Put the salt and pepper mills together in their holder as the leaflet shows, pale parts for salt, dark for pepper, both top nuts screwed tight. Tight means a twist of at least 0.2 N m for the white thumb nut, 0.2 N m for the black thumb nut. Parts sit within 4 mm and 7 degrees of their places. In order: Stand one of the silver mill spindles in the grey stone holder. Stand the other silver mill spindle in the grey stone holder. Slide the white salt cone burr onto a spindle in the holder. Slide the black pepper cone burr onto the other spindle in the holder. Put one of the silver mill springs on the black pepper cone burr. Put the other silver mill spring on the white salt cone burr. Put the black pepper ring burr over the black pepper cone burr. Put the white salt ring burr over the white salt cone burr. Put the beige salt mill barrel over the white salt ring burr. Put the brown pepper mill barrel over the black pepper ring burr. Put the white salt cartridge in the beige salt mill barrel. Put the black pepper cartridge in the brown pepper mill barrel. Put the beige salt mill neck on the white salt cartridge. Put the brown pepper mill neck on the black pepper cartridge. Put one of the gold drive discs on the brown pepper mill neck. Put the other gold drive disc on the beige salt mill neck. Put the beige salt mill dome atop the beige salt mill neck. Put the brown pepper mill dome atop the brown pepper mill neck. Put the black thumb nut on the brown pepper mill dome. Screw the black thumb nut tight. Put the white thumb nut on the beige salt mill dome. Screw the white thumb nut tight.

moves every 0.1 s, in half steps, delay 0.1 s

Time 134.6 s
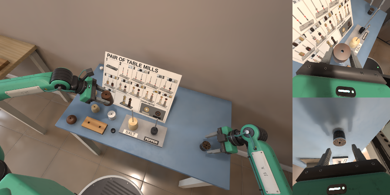C557 R588684301450587504493500400066e612637206 L468651346569571514519500402051e338626326

L586448470500460500500e609502579
L585450468498460499500
L582454464498458499500
L577462460501458498500
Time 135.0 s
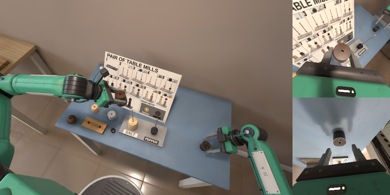C557 R588684301450587504493500400066e612637206 L484642341564571530543500410051e356626338

L575470455500460500500
L568482445500462500500e661478537
L560492439500464500500
L541504446501472498500
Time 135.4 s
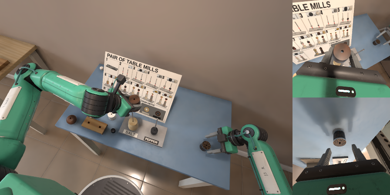C557 R588684301450586504493500400066e612636206 L501637329551571549569500428051e396622351

L521512459500482500500
L505508478
hold
L496498498498500499500
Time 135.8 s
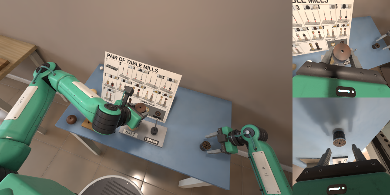C557 R588684301450586504493500400066e612636206 L504639324547571553575501433051e406622351

hold
L501500498
L512498497
L527498494
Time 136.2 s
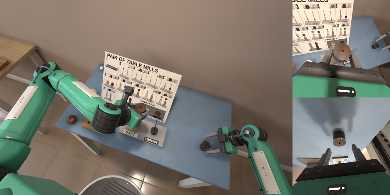C557 R588684301450586504493500400066e612636206 L504639324547571553575500433051e406622351

L551498488
L574498482
L574498481
L559502485
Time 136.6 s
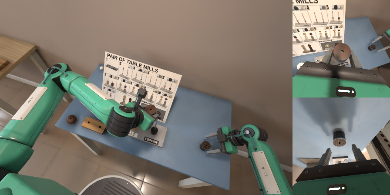C557 R588684301450586504493500400066e612636206 L517639321547571553575500434051e418622350

L532518492
L510538498
L499550497
L498548499e495526498
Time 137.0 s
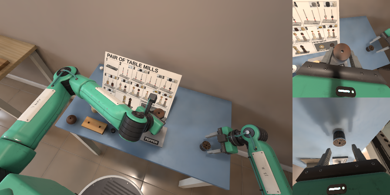C557 R588684301450586504493500400066e612636206 L523644320547571553575500434051e426624348

L498538499e494518499
L496524498
L497516497
L496514498
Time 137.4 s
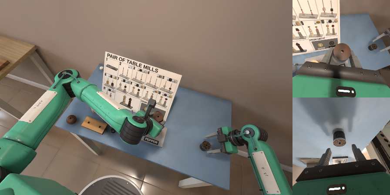C557 R588684301450586504493500400066e612637206 L523652320547571553575500433051e424628348

hold
hold
L496498498
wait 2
L498498499
L497498501
L496498500
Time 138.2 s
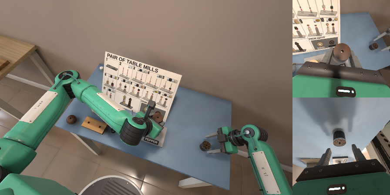C557 R588684301450586504493500400066e612637206 L523653320547571553575500433051e424629348

hold
hold
hold
L498514499
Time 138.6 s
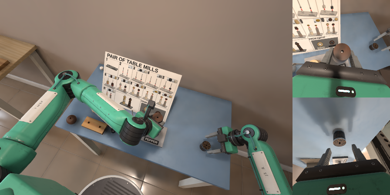C557 R588684301450586504493500400066e612637206 L523653320547571553575500433051e424629348

L498534499
L496560498
L496580498
L496590498e486548492
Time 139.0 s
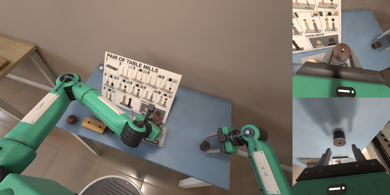C557 R588684301450586504493500400066e612637206 L523663320547571553575500433051e423633347

L496590498e490544489
L496584498e490542489
L496574498e490542489
L498550499e495528491
